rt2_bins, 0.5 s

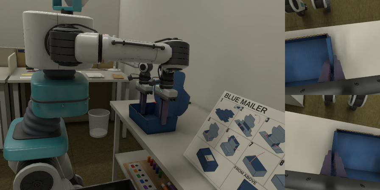R 491 -37 59, 0 -1 -100, -1 100 -1, 8. L 487 193 26, 0 0 -100, -2 100 0, 9. Base. Camera -11 -870 447, 41 87 -27, 91 -40 8

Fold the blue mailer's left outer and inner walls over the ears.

0 128 128 128 128 128 128 245 128 127 118 128 128 128 246 128 128 128
